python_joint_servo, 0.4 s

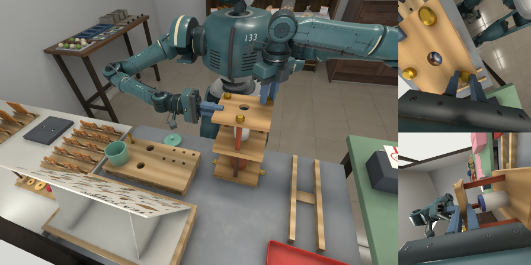R joints 63 54 -79 125 -18 21 -2, 354 13 1018, 1 100 0, 0 0 -100, 12. L joints 111 48 -81 132 -63 98 -45, 289 150 1042, 0 0 -100, -74 67 0, 25. Torso joints 339. Base. Camera 851 144 1418, -66 -28 -69, -32 94 -7
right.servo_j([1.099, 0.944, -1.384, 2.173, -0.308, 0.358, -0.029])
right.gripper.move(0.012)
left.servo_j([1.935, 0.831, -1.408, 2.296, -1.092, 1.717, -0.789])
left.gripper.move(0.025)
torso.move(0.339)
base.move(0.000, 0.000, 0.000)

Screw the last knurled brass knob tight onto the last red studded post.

right.servo_j([1.099, 0.944, -1.385, 2.173, -0.309, 0.356, -0.029])
right.gripper.move(0.000)
left.servo_j([1.805, 0.811, -1.279, 2.299, -1.129, 1.795, -1.737])
left.gripper.move(0.014)
